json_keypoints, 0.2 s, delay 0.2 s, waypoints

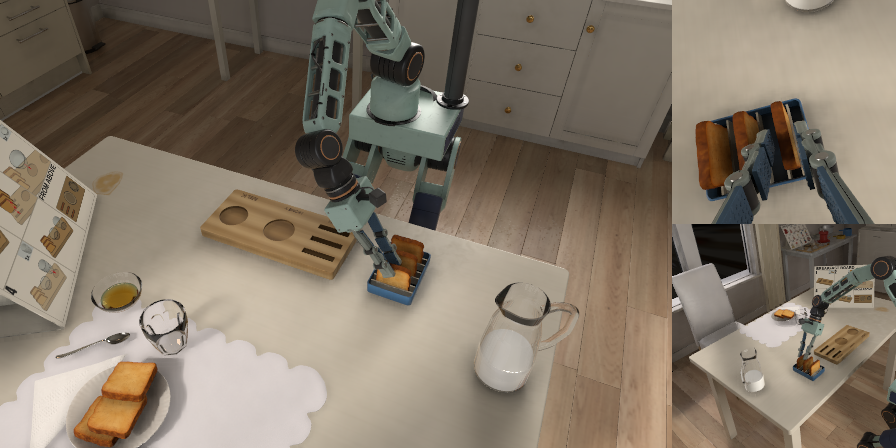R 547 177 841, 1 54 -84, 100 -1 0, 25. Base. Camera 1265 389 1646, -66 -30 -68, -41 91 -1
{"arm": {"points": [546.2, 112.0, 941.5, 524.8, 177.1, 840.5, 569.4, 176.7, 840.7]}, "base": [0.0, 0.0, 0.000]}

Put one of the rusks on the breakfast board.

{"arm": {"points": [545.1, 111.8, 924.9, 523.9, 177.4, 824.2, 568.5, 176.7, 824.2]}, "base": [0.1, 0.2, 0.000]}
